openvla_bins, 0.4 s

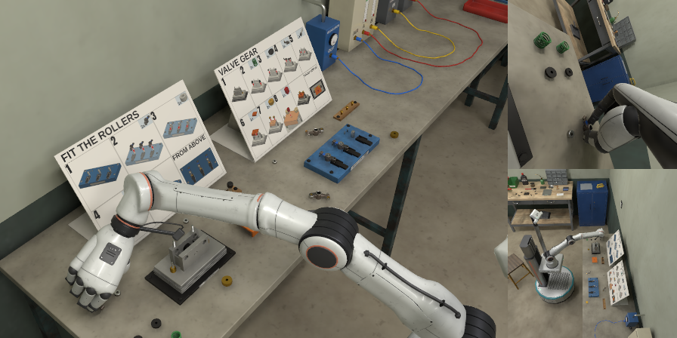R -367 299 1280, -45 61 65, -24 61 -75, 3, tips 20 48 177, 22 83 179, 9 62 99, -14 57 88, -30 56 79. Base. Camera 1099, 0 -75 -67

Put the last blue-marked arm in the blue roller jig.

128 119 121 128 129 128 0 128 128 128 128 128 128 128 128 127 127 129 127 128 128 127 128 128 128
